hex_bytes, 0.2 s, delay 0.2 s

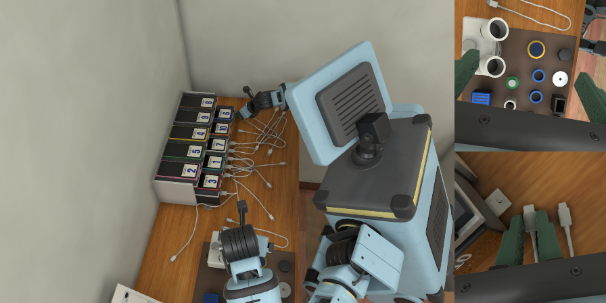R 0 1109 1109, -55 73 40, 63 6 77, 15. L 17 847 355, 10 91 40, 97 0 -24, 110. Base. Camera 1125, -4 78 62, 100 5 0

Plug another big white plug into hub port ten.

89D7FE7468157EA7C8FFF80080080080080080000E800800800
